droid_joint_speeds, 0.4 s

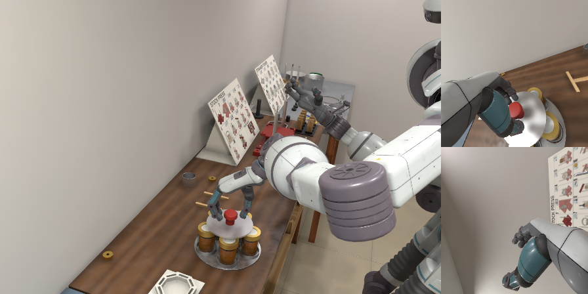R joints 0 5 21 128 129 -34 22, 497 -283 388, 24 66 71, 94 -35 1, 80, tips 21 7 153, 33 108 155, 9 108 155. L joints 94 65 -102 128 33 -78 99, 582 281 133, 0 -1 -100, -92 -40 1, 52, tips 21 -22 154, 34 -94 154, 9 -94 155. Torso joints 524. Base. Camera 307 1305 862, 27 -86 -43, -94 -33 7

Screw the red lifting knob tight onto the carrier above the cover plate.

[0.00, 0.00, 0.00, 0.01, 0.00, 0.01, 0.00, 0.33, 0.000, 0.000, 0.000, 0.000, 0.000, 0.000, 0.000, 0.000, 0.000, -0.04, -0.28, 0.11, -0.13, 0.32, -0.75, 0.94, 0.56, 0.000, 0.000, 0.000, 0.000, 0.000, 0.000, 0.000, 0.000, 0.000, -0.002, 0.000, 0.000, 0.000]
